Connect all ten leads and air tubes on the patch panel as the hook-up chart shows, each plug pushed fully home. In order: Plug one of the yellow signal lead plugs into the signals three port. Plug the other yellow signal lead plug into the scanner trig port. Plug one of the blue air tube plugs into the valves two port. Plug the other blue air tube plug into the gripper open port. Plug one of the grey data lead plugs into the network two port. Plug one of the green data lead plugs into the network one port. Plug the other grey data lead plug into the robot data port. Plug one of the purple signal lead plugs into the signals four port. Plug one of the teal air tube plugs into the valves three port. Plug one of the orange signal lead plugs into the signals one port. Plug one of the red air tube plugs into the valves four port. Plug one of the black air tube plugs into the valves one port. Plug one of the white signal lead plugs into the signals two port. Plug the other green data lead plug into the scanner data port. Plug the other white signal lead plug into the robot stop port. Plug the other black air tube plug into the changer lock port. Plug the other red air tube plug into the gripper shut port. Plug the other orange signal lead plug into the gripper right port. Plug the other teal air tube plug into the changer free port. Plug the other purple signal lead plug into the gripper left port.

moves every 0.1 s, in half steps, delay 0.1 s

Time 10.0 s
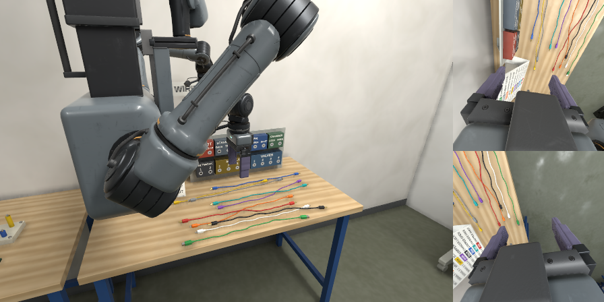C522 R508585424500600500532500405094e518484354 L472562543500600500532500405094e404484510

hold
L494498490
L484496475500500497500
L471496454500498494500
L460494434501498492500
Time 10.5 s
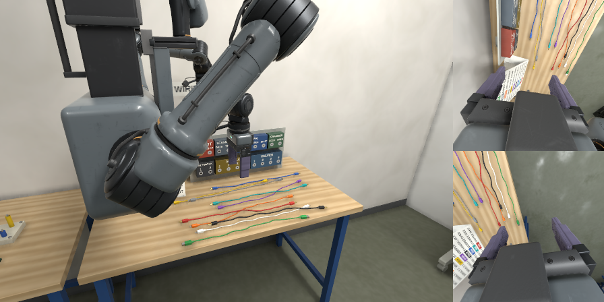C522 R508585424500600500532500405094e518484354 L469562539502600500532500405094e400485509

L453492427501498492500
L452492425501498492500
L459492433502498493500
L467494449500500494500
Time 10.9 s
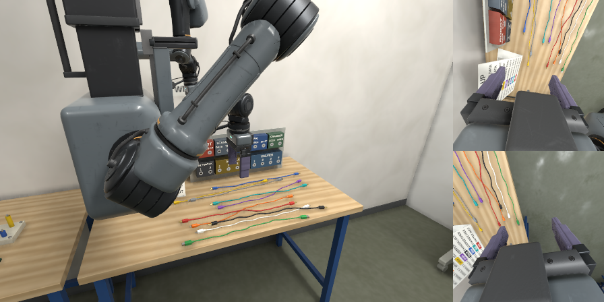C522 R508585424500600500532500405094e519484354 L459560522509600502534499406094e382491505

L480496470
hold
hold
hold
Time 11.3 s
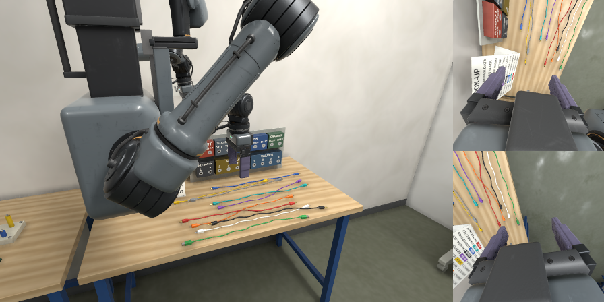C522 R508585424500600500532500405094e519484354 L456559517510599502534498406094e374495502

hold
R498502501501502502500
R497502505503506503500
R495504510505510506500
R493504514506512508500
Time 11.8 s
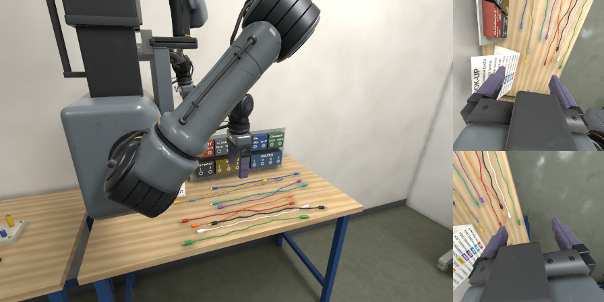C522 R507585424499600501530501405094e519485354 L456559517510599502534498406094e375495502

R492506515508516509500
R490508519510522512500
R487508522511526517500
R487506524513530518500
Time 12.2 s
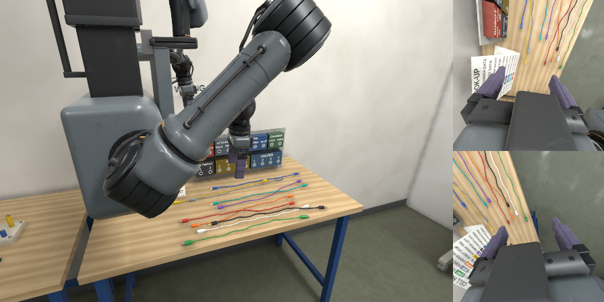C522 R505587428492599508517509402094e524489352 L456559517510599502534498406094e375495502

R486506527512532521500
R488506529514536525500
R489504533513542528500e543560474
R492502533512548532500
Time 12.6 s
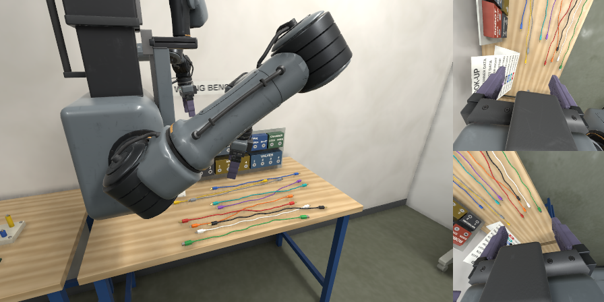C522 R502588434479596521490519402094e532498348 L456559517510599502534498406094e375495502

R496502532511552535500
R502502533510554539500
R506502532508558543500
R513502531506562547500
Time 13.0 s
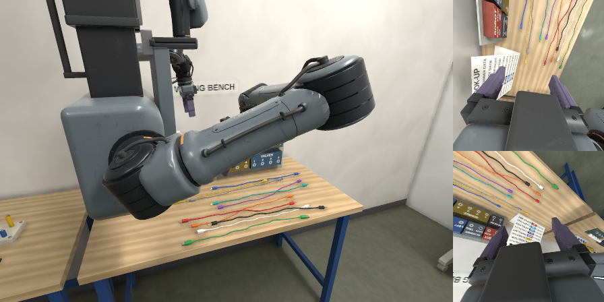C522 R501589441466586539448517416094e541513341 L456559517510599502534498406094e375495502

R520502527503564553500e525590458
R529504525501566557500e520592452
R538508520501568560500e510596450
R547514512498570565500
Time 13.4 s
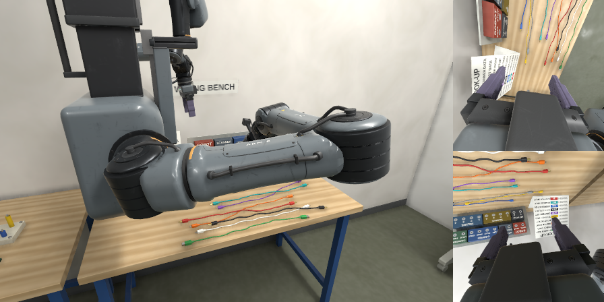C522 R506589447460570559413490453094e546532332 L456559517510599502534498406094e375495502

R556522505496572569500
R563530497494574570500
R569538489493574575500
R574550476492574577500e470584437
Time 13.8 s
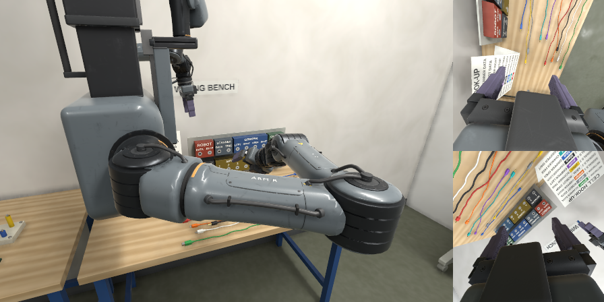C522 R518594449467552579419442504094e545552319 L456559517510599502534498406094e375495502

R578560462492576577500e461582436
R578570450492576577500e455570431
R576578438494576579500e450558432
R573588425495576578500e444552434
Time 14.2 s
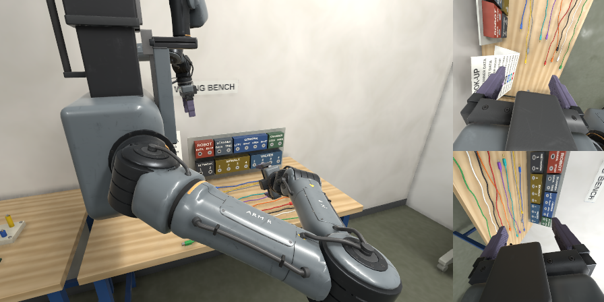C522 R533605443485544588470413538094e537569304 L456559517510599502534498406094e375495502

R565594413497576576500e440542433
R558600401495576575500e439532434
R550602389497576571500e438522440
R541602381499578567500e440514441 Le500494494
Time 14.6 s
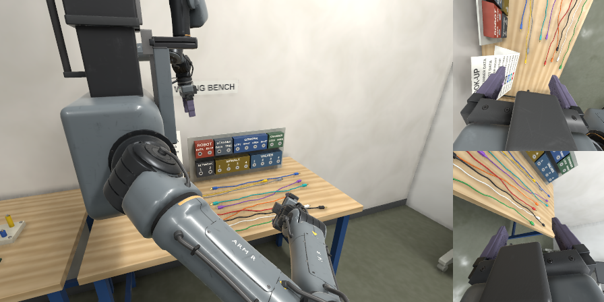C522 R550628422513548587555424534094e524578290 L456559517510599502534498406094e375495502

R530600372499578561500e441504445
R519596365498576557500e443496449
R510588360500574552500e446488452 L502500499
R503580358502574546500e450482456
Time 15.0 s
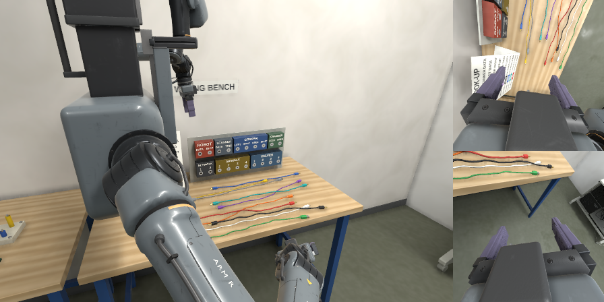C522 R558650394535561571592462488094e511579277 L456559517510599502534498406094e375494501

R495574358500572540500e454476461
R489566360500568534500e459470464
R484556364501566528500e466468469
R480546368499564524500e470468473
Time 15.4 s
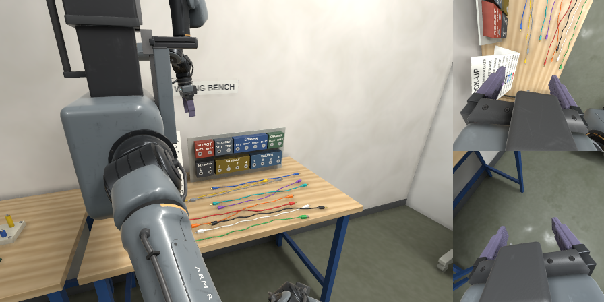C522 R557665366546573551582488444094e501574268 L456559517510599502534498406094e375494501

R478536375500560521500e473466478
R478528382499556517500
R476522389498552513500
R476516397499548508500
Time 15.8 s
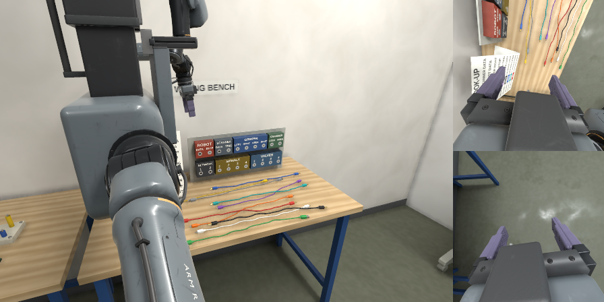C522 R553675334551582525543500410094e495566263 L456559517510599502534498406094e375494501

R479510407498542504500
R483506418498538504500
R483502428498534504500
R484500435498530501500
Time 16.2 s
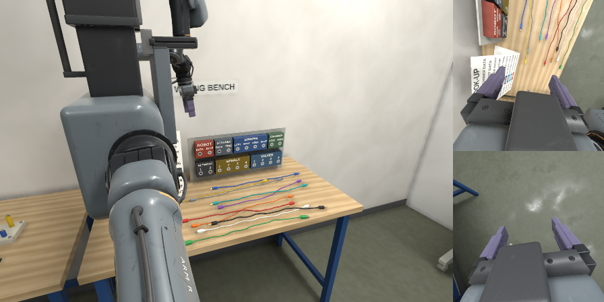C522 R548677312552585507510501401094e493559260 L456559517510599502534498406094e375494501

R486498446499524498500
R488498455499520498500
R491498465499516498500
R494498474497512500500
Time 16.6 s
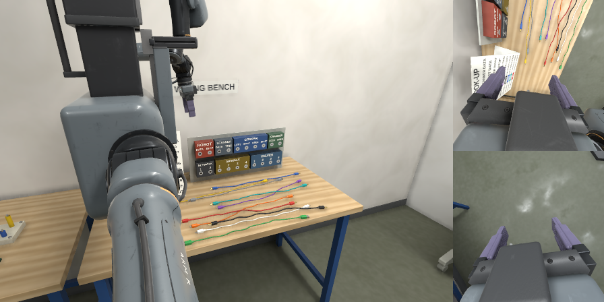C522 R545677300553585496490501400094e493554259 L456559517510599502534498406094e375494501

R494498484498508501500
R496498493500504500500
R500500497
hold
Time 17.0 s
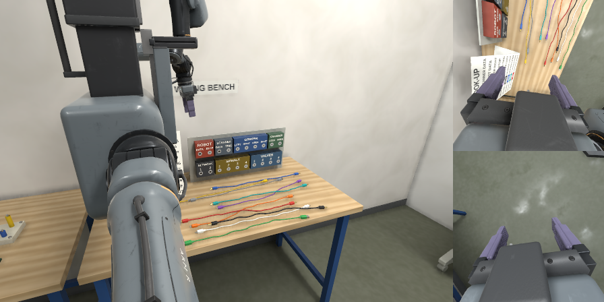C522 R544677296552585491484500401094e493553259 L456559517510599502534498406094e375494501

hold
hold
R500498500 L500498500
R500490500e500490500 L500490500e500490500
R500476500e500478500 L500478500e500476500
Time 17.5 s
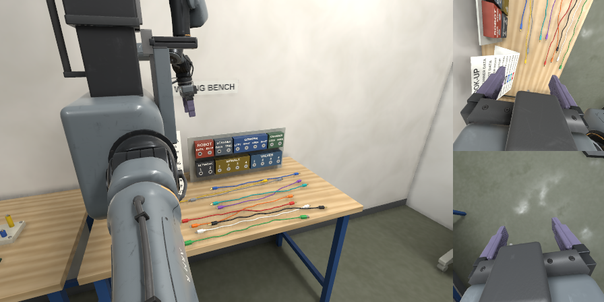C522 R544677296552585491484500401094e493553259 L456559517510599502534498406094e375494501

R500464500e500464500 L500464500e500464500
R500454500e500454500 L500454500e500458497
R500452500e500452500 L500450500e500456497
R500454500e500454500 L500454500e500456497
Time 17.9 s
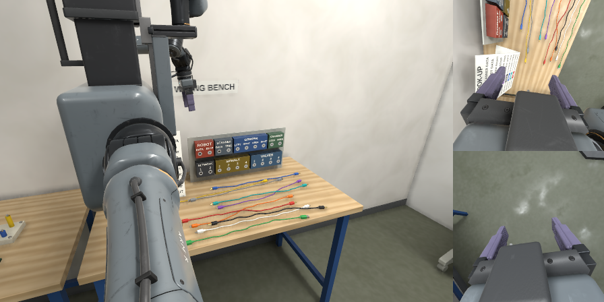C522 R544669296552585491484500401094e493545259 L456551517510599502534498406094e375487501

R498458501e500458500 L500460500e500458500
R500458500e500458500 L500458500e500458500
R500460500e500460500 L500458500e500460500
R500462500e500462500 L500462500e500462500
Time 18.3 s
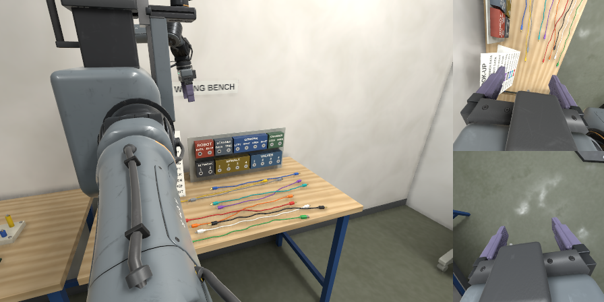C522 R544659296552585491484500401094e493535259 L456541517510599502534498406094e375477500

R498462501e500462500 L500464500e500462500
R501462502e500462500 L500462500e498462501
R500462500e500462500 L500460500e500460500
R500466500e500464500 L500464500e498462501
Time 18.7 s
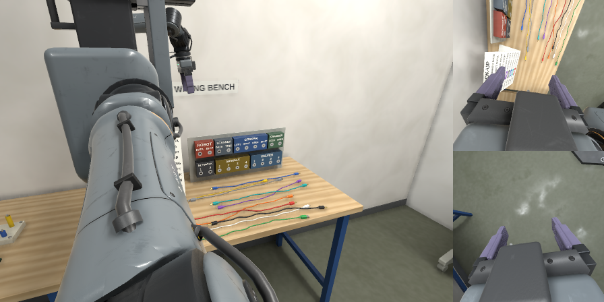C522 R544650296552585491484500401094e493526259 L456533517510599502534498406094e375468500

R500474500e500474500 L500476500e498468507
L500490500
hold
hold
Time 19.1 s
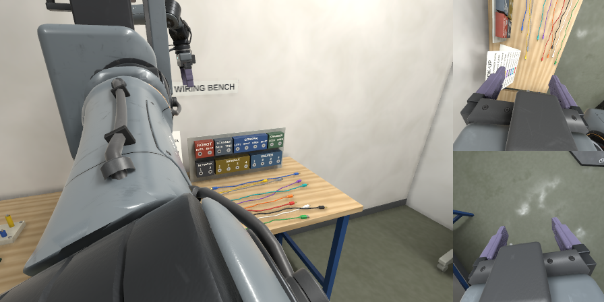C522 R544645296552585491484500401094e493521259 L456527517510599502534498406094e375462501

hold
hold
hold
B502502506
B507505518
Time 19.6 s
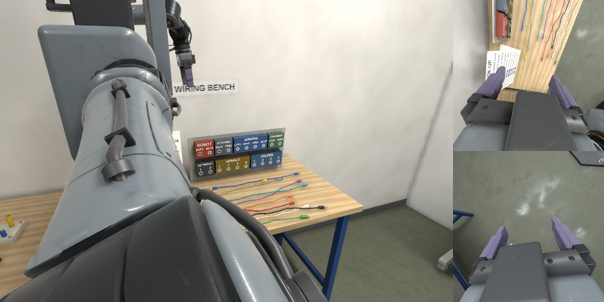C522 R544645296552585491484500401094e493521259 L456527517510599502534498406094e375462501

B512509531
B517512543
B521516553
B524518562
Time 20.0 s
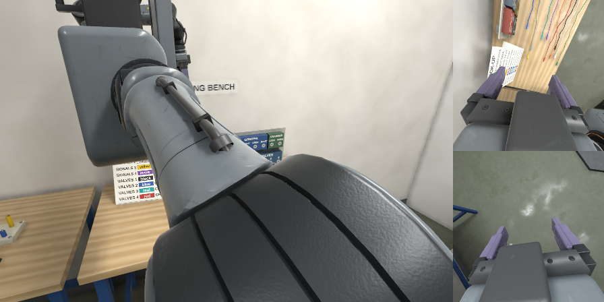C522 R555645311553585496493500400094e508521270 L448527523510599503542498409094e369462500

B526520568
B527522572
B527522573
B527522572
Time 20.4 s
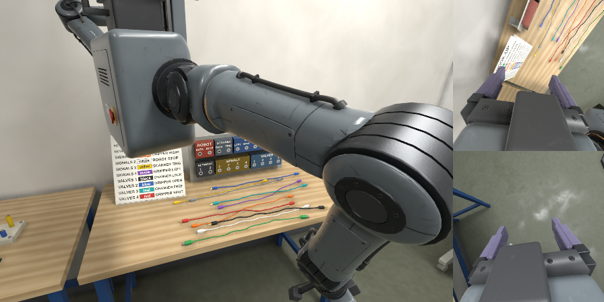C522 R578645350553585507513500401094e539521300 L429527536510599505560498420094e355462497

B525520568
B523518562
B520516554
B517513543
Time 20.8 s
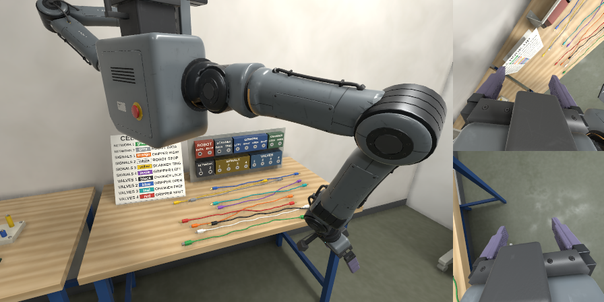C522 R591645394550585518534500406094e564521337 L406527545508599507575498434094e343462491

B512509531
B507505518
B503502508
B502502509
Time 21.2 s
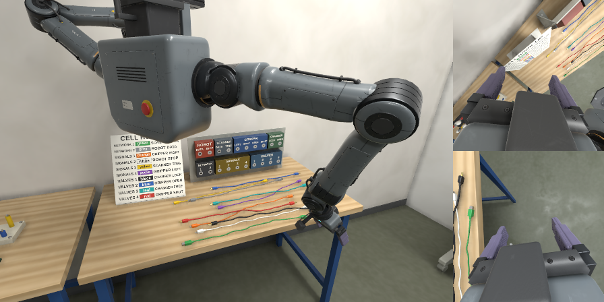C522 R594645417548585523543500410094e573521357 L395527547508599507582498442094e337462487

B503504520
B506508534
B509511547
B511514557
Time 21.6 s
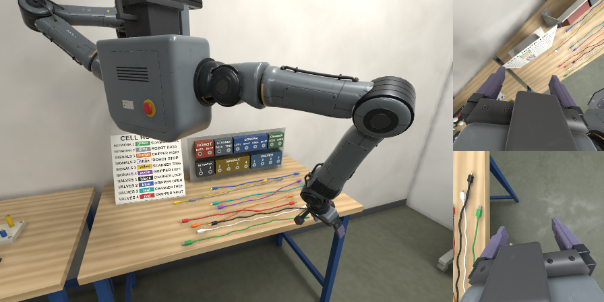C522 R594645427546585526549500413094e576521367 L387527546507599508585498447094e333462483

B514517564
B517518570
B520518573
B521518573
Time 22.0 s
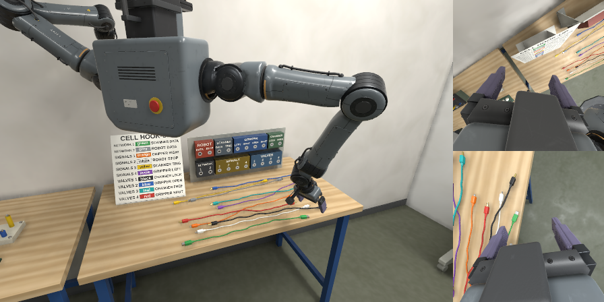C522 R589645465541585534565500424094e584521402 L364527541505599509594498465094e323462469

B522517571
B523515566
B522513560
B519510551
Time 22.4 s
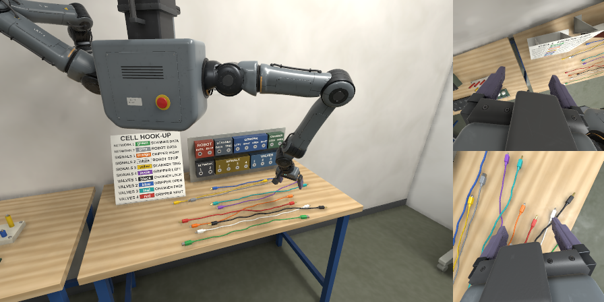C522 R577645508532585542580500440094e586521446 L341527533503599510599498486094e317462454

B516508540
B511505527
B506502514
hold
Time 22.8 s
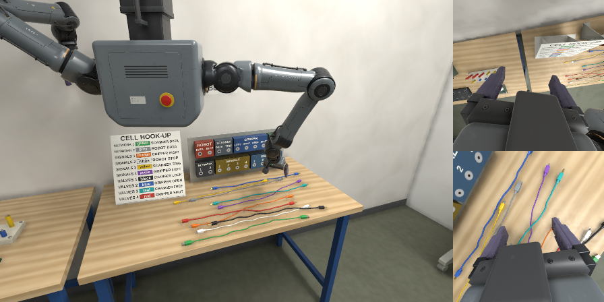C522 R567645534526585546587500451094e583521472 L329527528502599511600498499094e315462446

hold
hold
hold
hold
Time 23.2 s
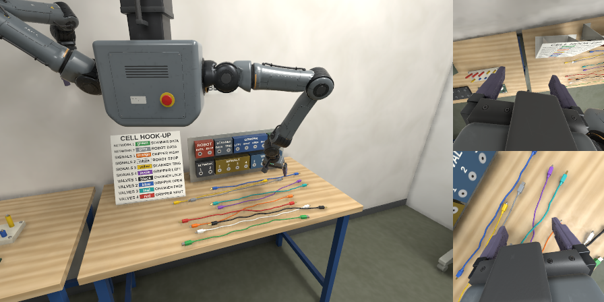C522 R566645534526585546587500451094e583521474 L328527527502599510600498499094e316462445

R494496521500506500500
R487494540500514500494
R481500555500522500500
R481512558500530500461
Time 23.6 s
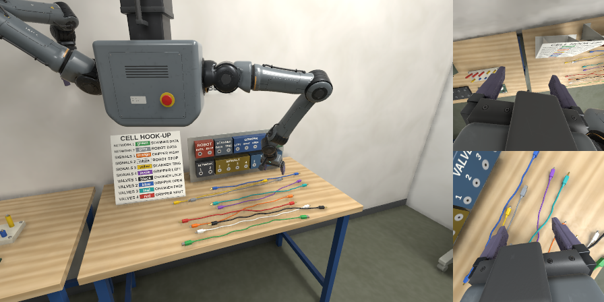C522 R564644540529585544583500445094e583523474 L328527527502599510600498499094e316462445

R481518558500534500500
R484522555500536500460
R485526550500536500460
R485530547499536498460
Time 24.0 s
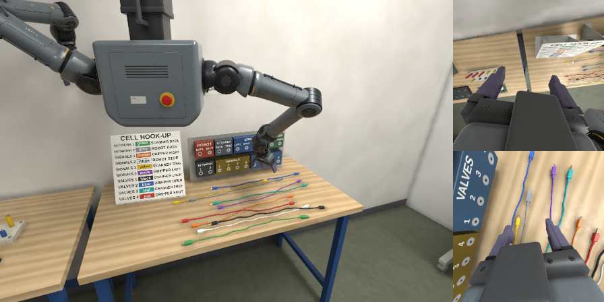C522 R561648553540585536566500425062e579540480 L328527527502599510600498499094e316462445

R485538544499536498468
R487544543500534500500
R489546528500524500500
R493540511500516500500
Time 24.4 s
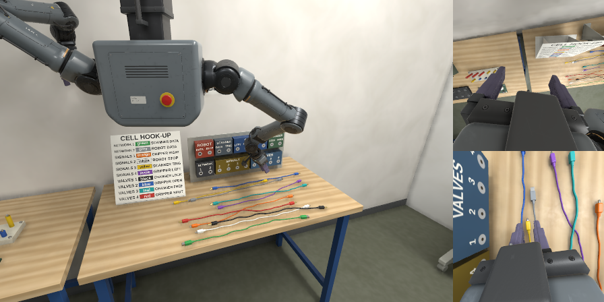C522 R557657563547585524545500411023e569560488 L328527527502599510600498500094e316462445

R498526501
R500512500500502500500
hold
hold
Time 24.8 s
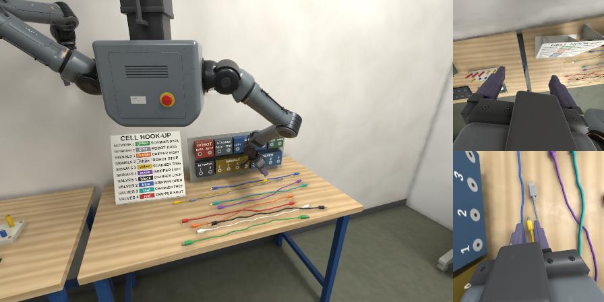C522 R557662563549585521540500408023e564565490 L328527527502599510600498499094e316462445

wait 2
R503526500e495502512
R504550502
R503550503
R500538500
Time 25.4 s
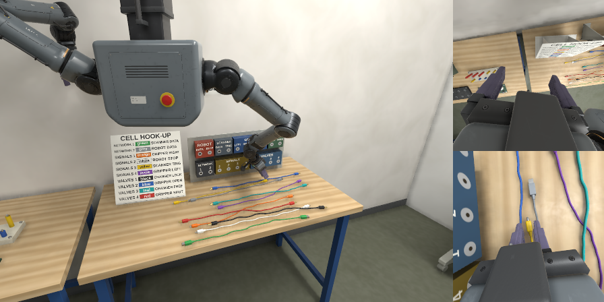C522 R558666563549585521540500408023e563566492 L329527527502599510600498499094e316462445

R502520499
R500506500
R500504500500500500477
hold
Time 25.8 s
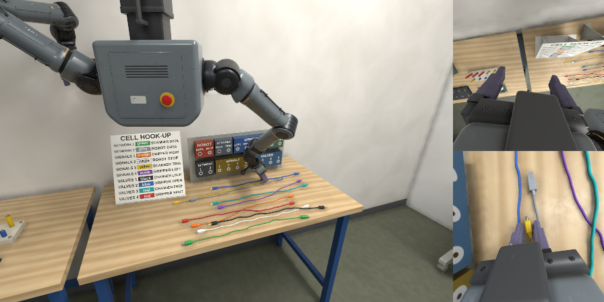C522 R558673564549585521540500408023e562568493 L328527527502599510600498499094e316462445

hold
hold
hold
hold
hold
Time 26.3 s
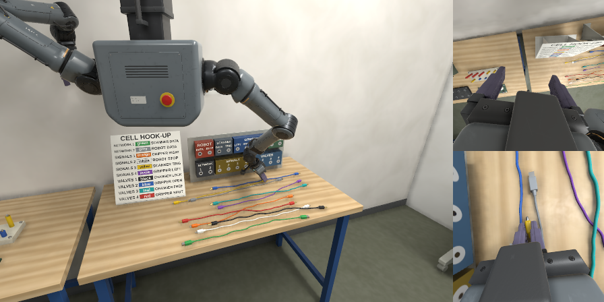C522 R558673564549585522540501408013e561568493 L328527527502599510600498499094e315462445

hold
R499484496497492500500
R495466494497484500500
R487460498500478500500
R477466498500470500500
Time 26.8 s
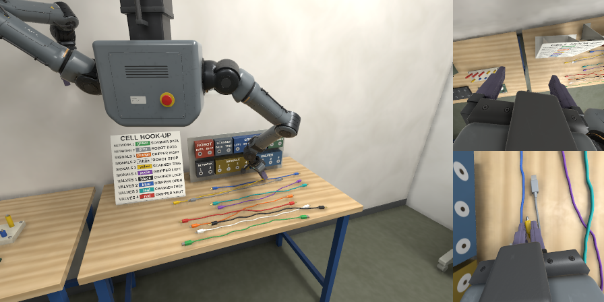C522 R557668563547585525547500412013e564565492 L329527527502599510600498499094e316462445

R470476499500466500500
R469482497500466500500
R468486496500464500500
R466486497501464502500
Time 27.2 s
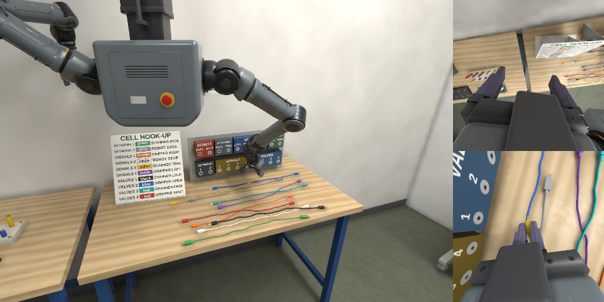C522 R550663563539585536568499427013e569558490 L328527527502599510600498499094e316462445

R466486497501464502500
R466486494500464500500e513474500
R468488496500464500500
R467488499500466500500
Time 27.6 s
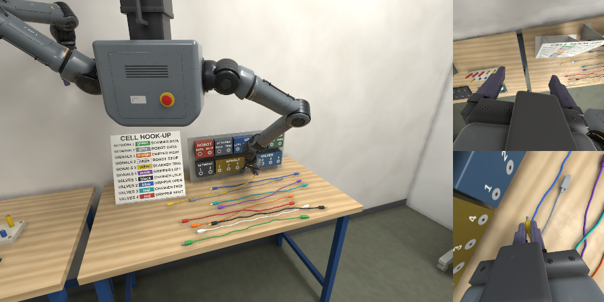C522 R543659562528585545586500449013e573552489 L328527527502599510600498499094e315462445

R465490496500466500500
R465490496501464502500
R466490497501464502500
R466490500500464500500
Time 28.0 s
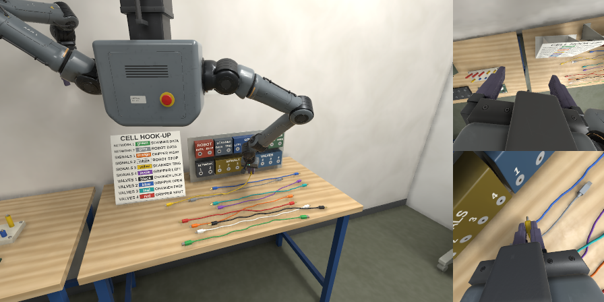C522 R535657561514585551596500474013e575549488 L328527527502599510600498499094e315462445

R466492500500464500500
R466492500500464500500
R466490500500466500500
R464490501500466500500
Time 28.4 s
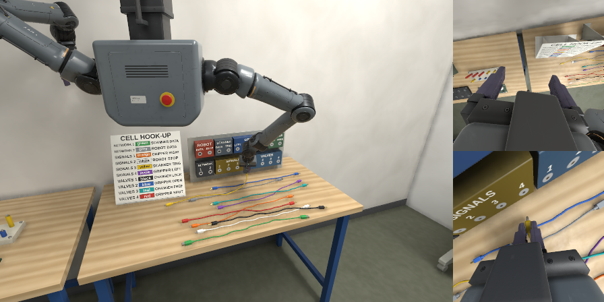C522 R527655561500585553600499501013e576547487 L328527527502599510600498499094e315462445

R465494509500466500500
R469500519498468501500
R475504526498474501500
R482506528500482500500
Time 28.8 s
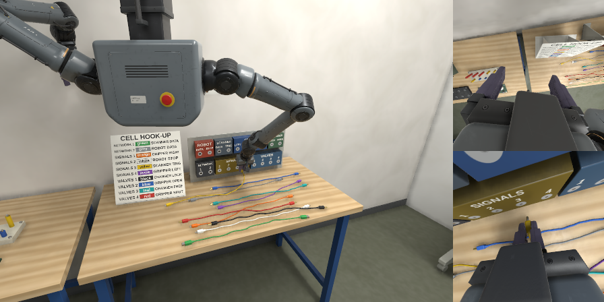C522 R520654563486585551597500526013e575546489 L328527527502599510600498499094e315462445

R490506519
R495502510500498500500
hold
hold
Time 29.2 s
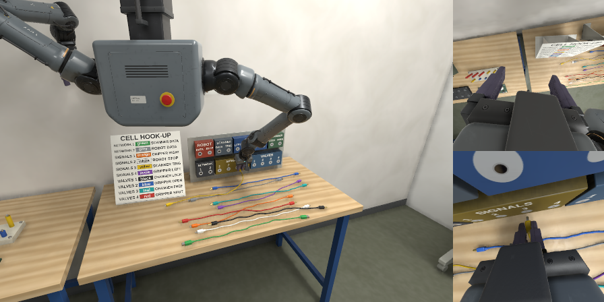C522 R518655567484585550595500532013e574548491 L328527527502599510600498499094e315462445

R500500500
hold
R498500501
R498500507500498500500
R496500514498498501500
R495500515
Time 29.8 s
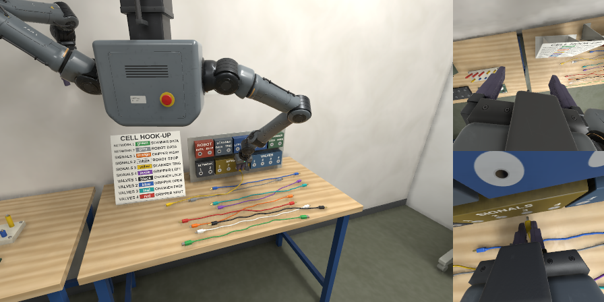C522 R518655568483585550595500532013e574549492 L328527527502599510600498499094e315462445

R496500514e496502514
R496500514e496502514
R493498516e496504511
R495498515
